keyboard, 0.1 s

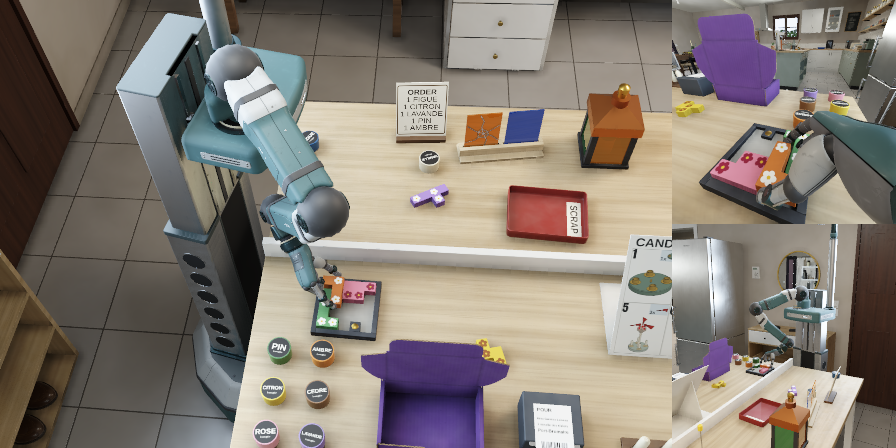R -89 1526 912, 64 76 -10, -14 -1 -99, 49, tips 15 3 124, 15 90 125, 7 45 63. Base. Camera 2373, -5 81 59, 100 6 0

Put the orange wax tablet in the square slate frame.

> f2 x15
